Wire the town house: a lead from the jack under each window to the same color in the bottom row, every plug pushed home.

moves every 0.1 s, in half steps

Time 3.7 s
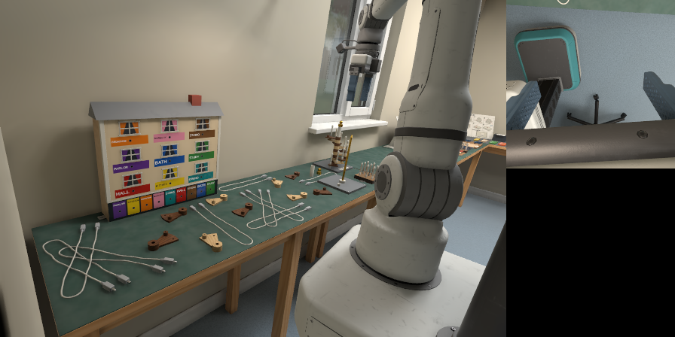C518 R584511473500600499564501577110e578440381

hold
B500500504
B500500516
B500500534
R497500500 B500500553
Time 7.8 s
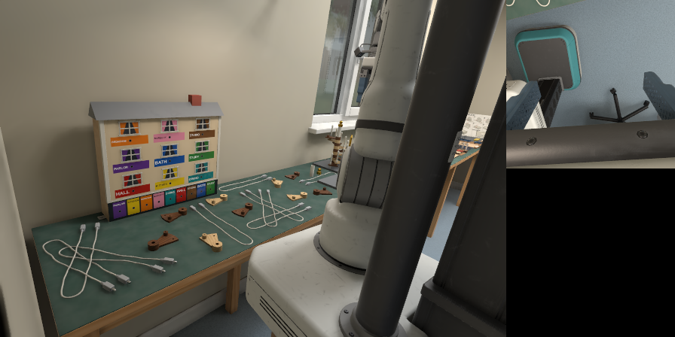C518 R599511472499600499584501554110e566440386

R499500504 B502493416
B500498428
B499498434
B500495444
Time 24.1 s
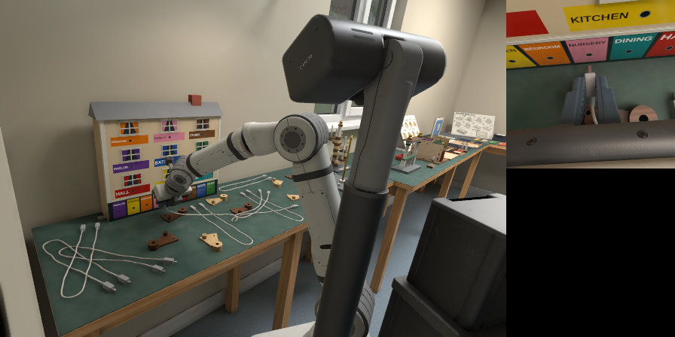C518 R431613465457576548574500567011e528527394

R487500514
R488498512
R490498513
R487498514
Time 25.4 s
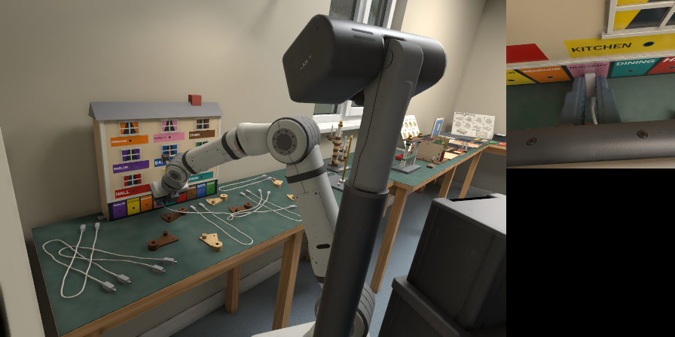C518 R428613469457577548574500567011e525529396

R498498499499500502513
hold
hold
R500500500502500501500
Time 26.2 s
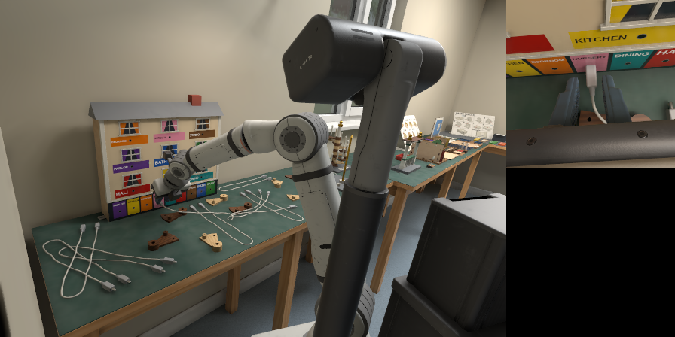C518 R431608465456577547573500569024e529527394

R540444441497478497500
R528444434495470496500
R510448430494466493500
R496450430495462491500
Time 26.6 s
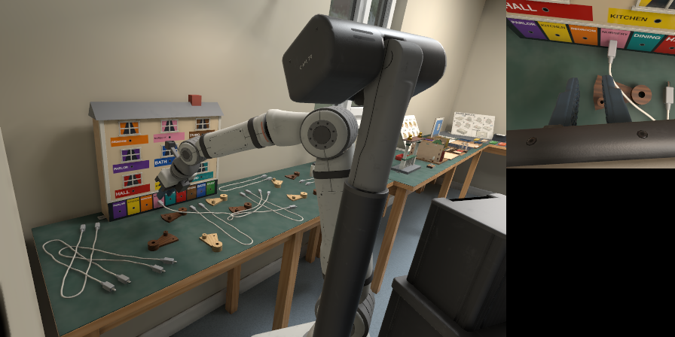C518 R436596450450580534555500583024e541521386

R492450431494462493500
R491452432496462494500
R490454434497462492500
R492456435497462492500
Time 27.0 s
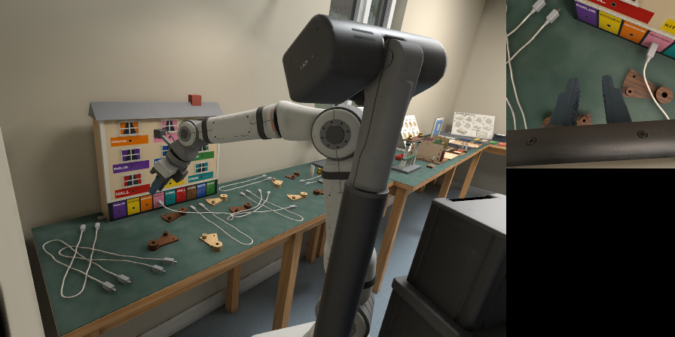C518 R434586436447583517530500595024e545520382

R491462437499462493500
R493468442498462495500
R493474447498462495500
R494480451500462496500
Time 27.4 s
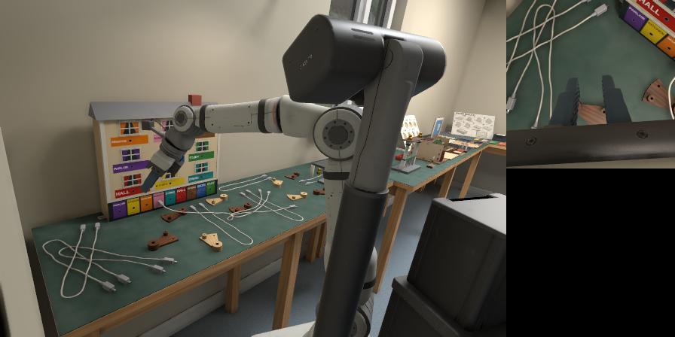C518 R432579424448585501502500600024e546520381

R494486451500462496500
R494490455500462496500
R495496458500462496500
R494498460501462498500
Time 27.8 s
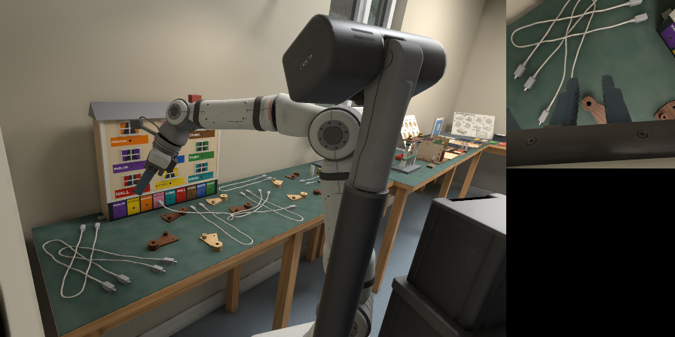C518 R431578414452587487473500596024e544520382

R496500461501462498500
R497504463501462498500
R496508465501462498500
R497510468501462498500
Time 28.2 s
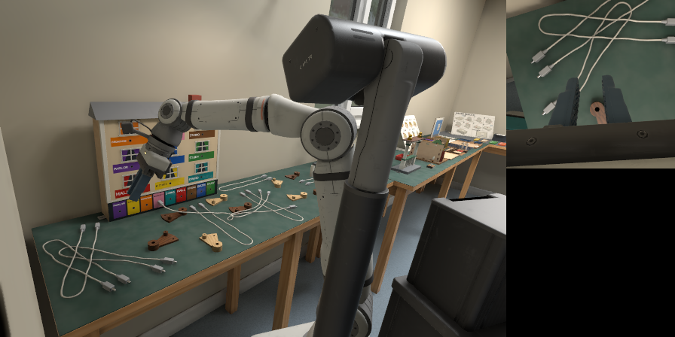C518 R430578406459588475447500585024e540521383

R496510470500462500500
R498514471500462500500
R498514471501462498500
R497514472501462498500
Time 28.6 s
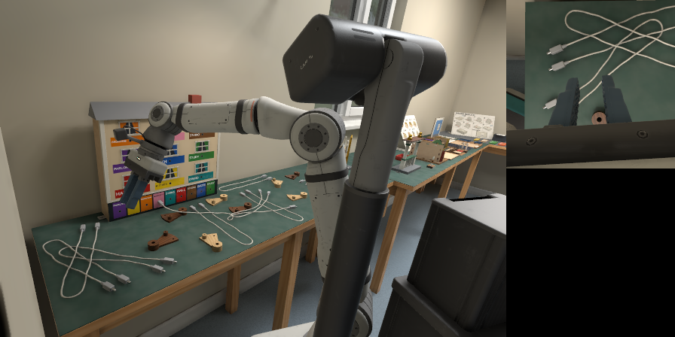C518 R429581399468588464425500566024e535523384

R497516472501462498500
R499516473500462500500
R498516471500462500500
R499514473500462500500
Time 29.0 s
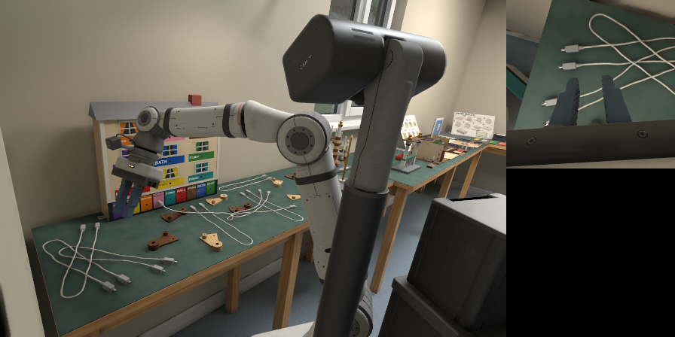C518 R429585393480588457409500542024e529525386

R499514473501462498500
R499516473501464498500
R497516472500464500500
R498514475500462500500
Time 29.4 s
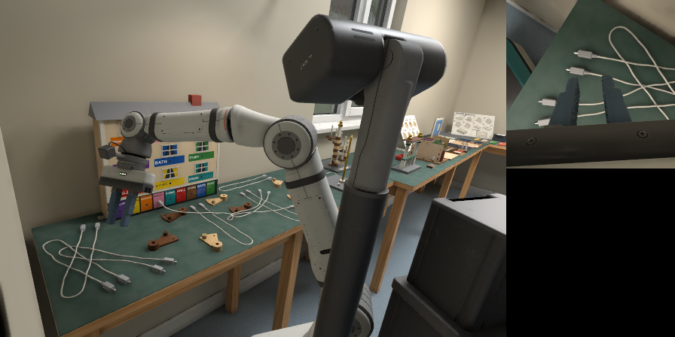C518 R429588388493588453401500515024e522528386

R498514475500462500500
R498516475500462500500
R500514476502462501500
R498514475503462499500
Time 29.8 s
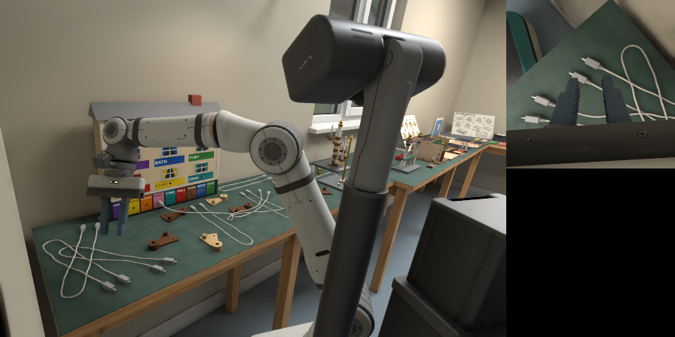C518 R428591382506589454401500486024e516531386

R500514476501462498500
R498516475500462500500
R499518478500462500500
R498520479502462501500
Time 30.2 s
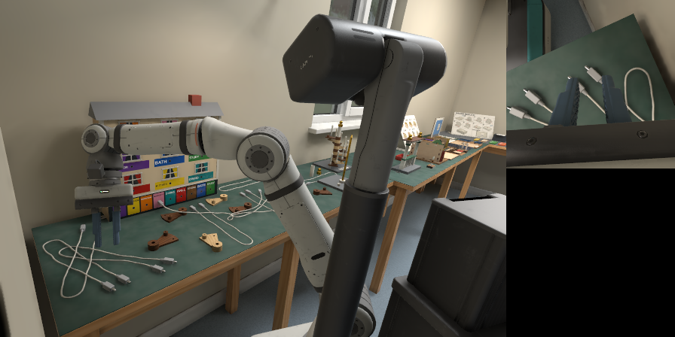C518 R428595377519589458409500458024e509535384

R498522484502462501500
R500524485502462501500
R500530489502464501500
R501534494502464501500
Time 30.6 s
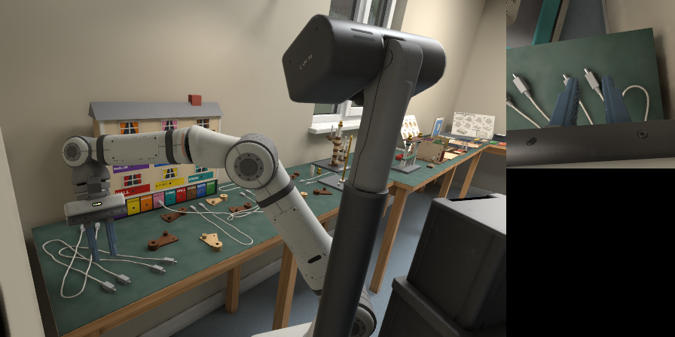C518 R428601374529589466424500435024e504538381

R501536498502466501500
R502530501502474501500
R502520501500482500500
R500510500500490500500
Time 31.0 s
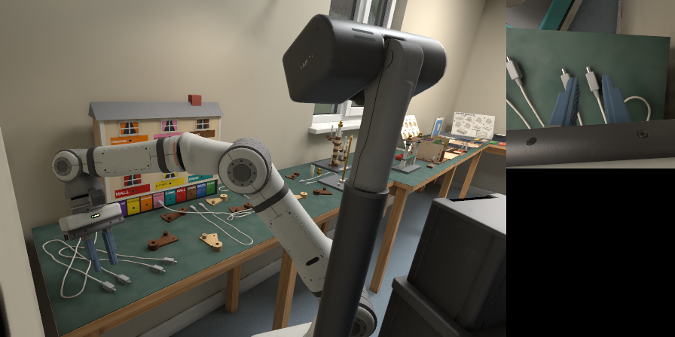C518 R428607374534590472437500422024e500541380

hold
hold
hold
R503506499497504497504
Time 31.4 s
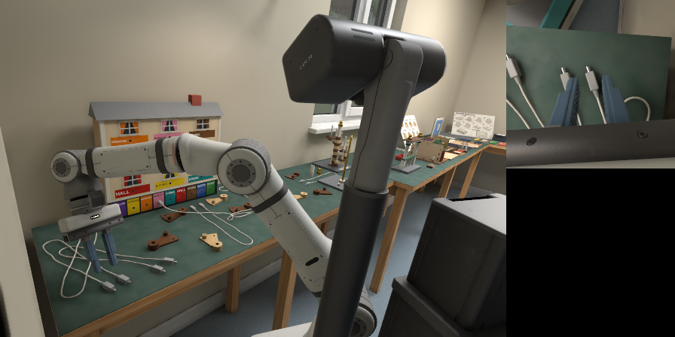C518 R428607374535590472437500422024e500541380

R503514499493506492500
R503524497487508485500
R504530495484508482500
R504530495484508482500
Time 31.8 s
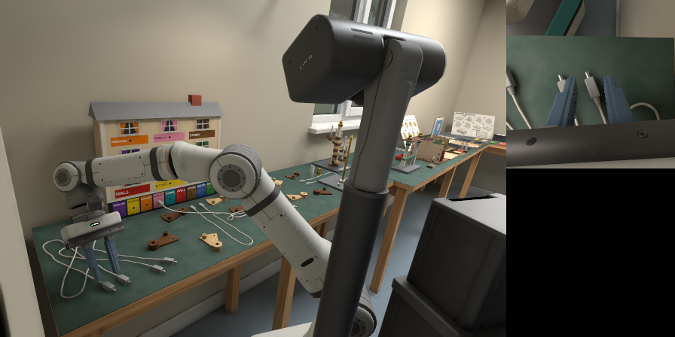C518 R429612374542582462433500426028e496545382

R503528497487508485500
R503524499491506491500
R501520498494502495500
R501518498
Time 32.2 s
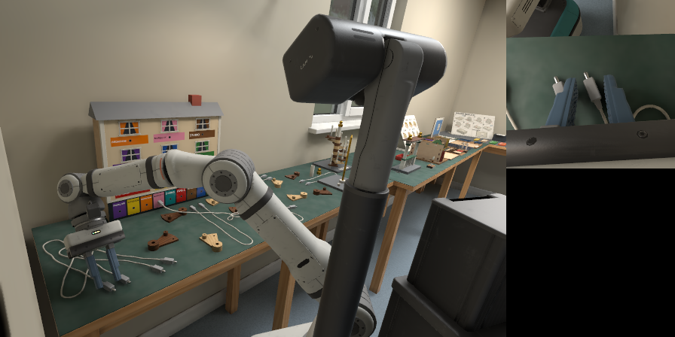C518 R430617373546577455431500428028e492549384

R500520500
hold
R500504500
R500504500500500500472
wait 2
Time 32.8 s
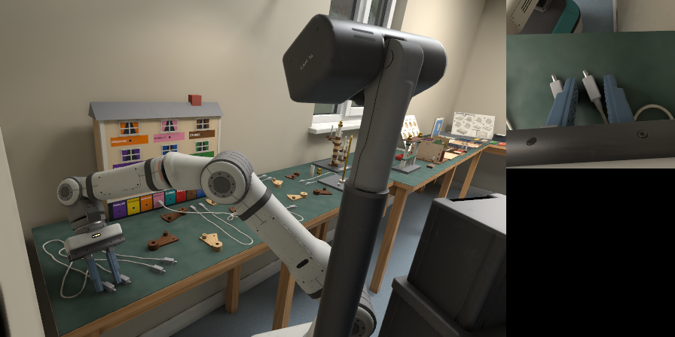C518 R430619373546576455431500428027e491550385

hold
hold
hold
hold
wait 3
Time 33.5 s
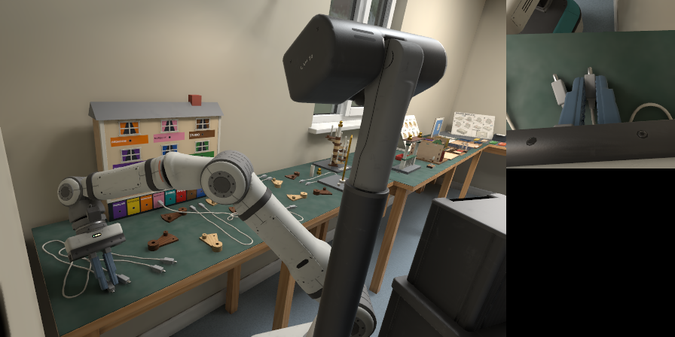C518 R430619374547576455431500428011e491550385

R493484501500504500500
R487464505500508500500
R486454507500518500500
R488458503498528499500
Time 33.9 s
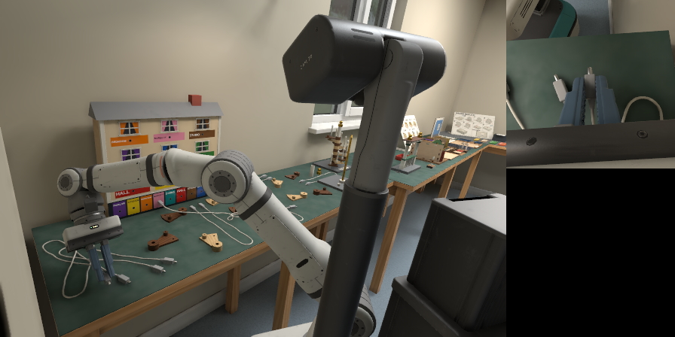C518 R428613374543577452426500433011e492549386

R487464499498534499500
R488468497498536499500
R488470497497536501500
R487470499497538501500
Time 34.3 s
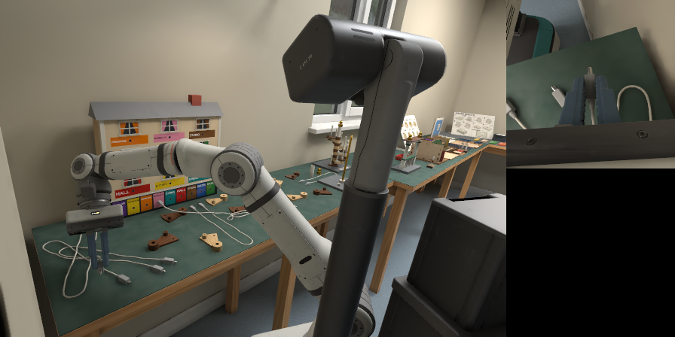C518 R425606374530576442411500454011e497545388

R488470497498538499500
R488470497498538499500
R487470499498538499500
R487470501497536501500
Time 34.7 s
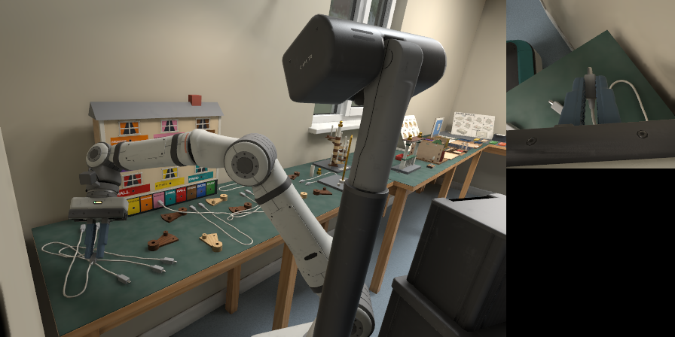C518 R422599374512575435402500482011e504539388

R487472501497536501500
R487470501497538501500
R487470499498538499500
R487470501500538500500
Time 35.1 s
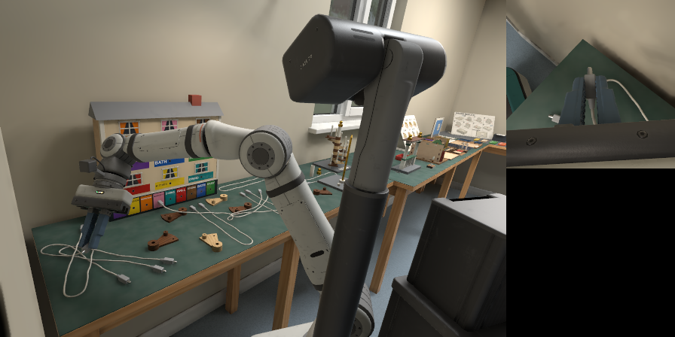C518 R419593374494574433400500510011e511534388

R488472501499538502500
R489472504499536502500
R490474507500536500500
R491476509500538500500
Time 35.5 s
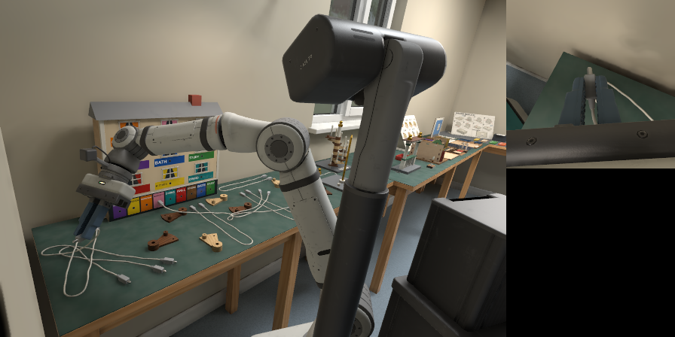C518 R417587375475573437407500537011e520529385

R495478511500538500500
R498480514501536498500
R500484520503536499500
R504484521503538499500
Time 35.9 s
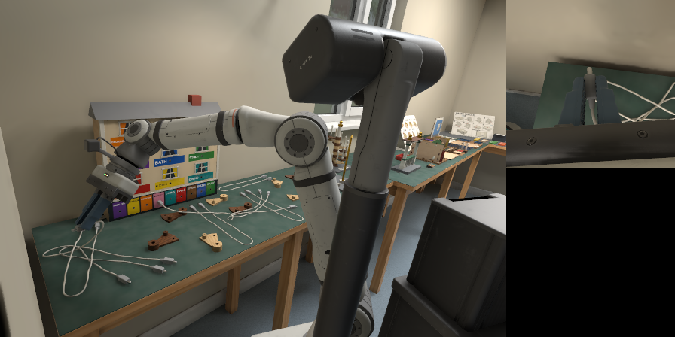C518 R416583378459574447421500561011e528525383

R505486524503538497500
R506490525504538495500
R507492527504536495500
R511492529504536495500
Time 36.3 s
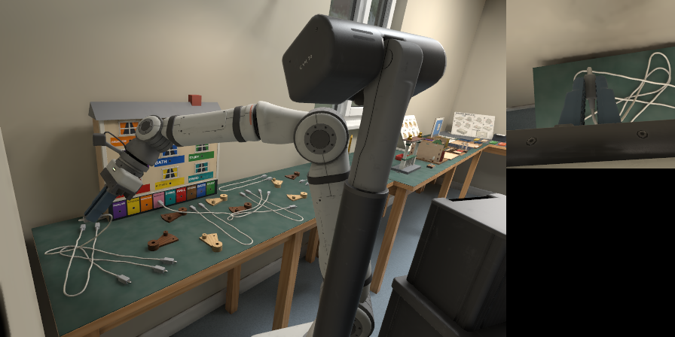C518 R417581383448577462441500581011e536522380

R512494532504538495500
R512494532502538495500
R511496534502536495500
R510500535502536496500
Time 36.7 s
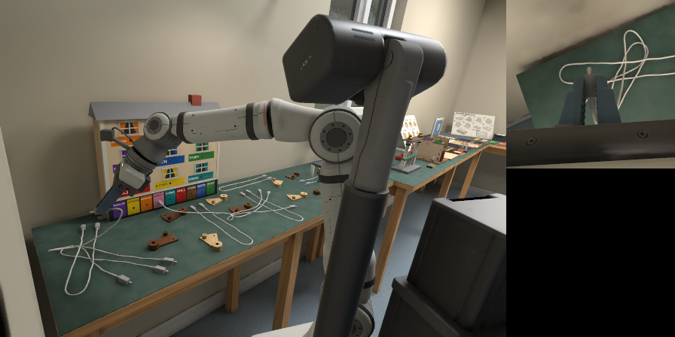C518 R420580390443579479466500594011e542520378

R510502535502538496500
R510504537502538496500
R508508541499538497500
R509512543499538497500
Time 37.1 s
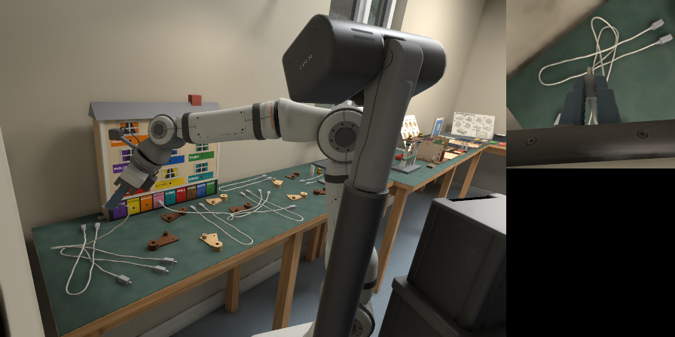C518 R422581398441581496493500600011e545520377

R510516546500538500500
R506520549502538501500
R507526553501538503500
R503532556501538503500
